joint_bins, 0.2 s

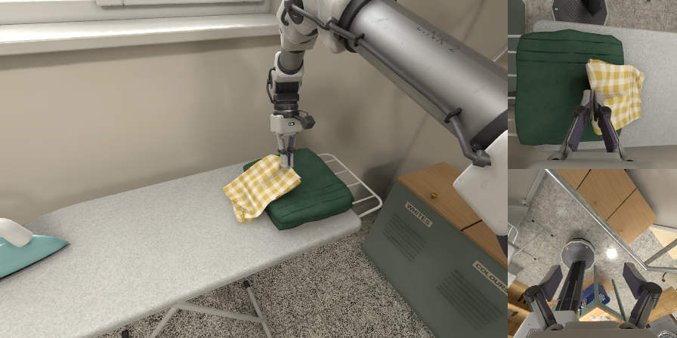R joints 154 0 88 0 -66 0, 564 -247 1331, 0 0 -100, 0 -100 0, 96. L joints 117 45 73 -23 -64 23, 461 552 996, -33 -22 -92, -70 71 8, 3. Torso joints 810. Camera -124 451 1461, 72 24 -64, 35 -94 4

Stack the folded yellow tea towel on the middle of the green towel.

128 128 128 128 128 128 255 119 111 124 143 131 131 15 128
